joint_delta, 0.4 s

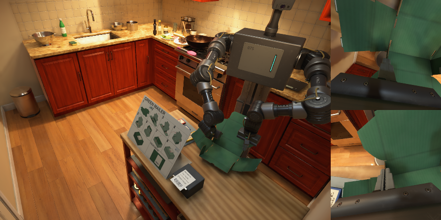R joints 79 -5 -130 58 -66 50 -23, 411 -66 71, -67 7 -74, 10 100 0, 2. L joints 81 15 -113 102 -68 -8 -9, 420 118 84, -9 1 -100, -10 -100 0, 0. Torso joints 863. Base. Camera 1358 215 924, -66 -47 -58, -59 81 3

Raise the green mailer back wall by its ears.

R499496492490502512493520 L493499496491504502492500 T499 B500500500
